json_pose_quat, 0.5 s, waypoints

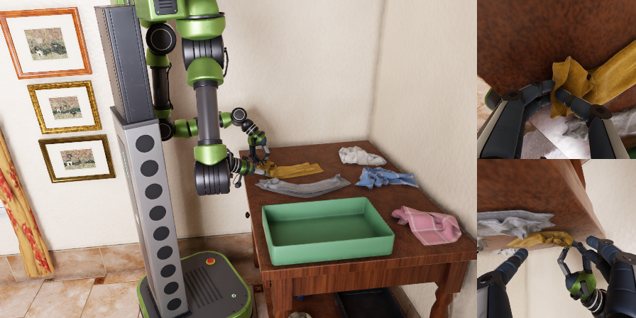R 326 -63 823, 70 45 -56, -55 84 0, 90, tips 0 -54 145, 12 53 147, -12 53 147. L 426 49 796, 10 -15 -98, 54 -82 18, 0, tips 0 6 141, 12 -10 145, -12 -10 145. Base. Camera -327 -1252 1542, 39 81 -43, 89 -46 -5
{"right": {"position": [0.326, -0.063, 0.823], "rotation": [0.451, -0.253, 0.846, 0.133], "gripper": 0.090, "thumb": [0.000, -0.054, 0.145], "index": [0.012, 0.053, 0.147], "middle": [-0.012, 0.053, 0.147]}, "left": {"position": [0.426, 0.049, 0.796], "rotation": [0.087, 0.954, 0.286, 0.026], "gripper": 0.000, "thumb": [0.000, 0.006, 0.141], "index": [0.012, -0.010, 0.145], "middle": [-0.012, -0.010, 0.145]}, "base": [0.000, 0.000, 0.000]}

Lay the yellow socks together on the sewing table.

{"right": {"position": [0.327, -0.063, 0.823], "index": [0.012, 0.054, 0.147]}, "left": {"position": [0.429, 0.044, 0.812], "rotation": [-0.084, 0.953, 0.289, -0.022], "thumb": [0.000, -0.015, 0.128], "index": [0.012, 0.010, 0.135], "middle": [-0.012, 0.011, 0.134]}}
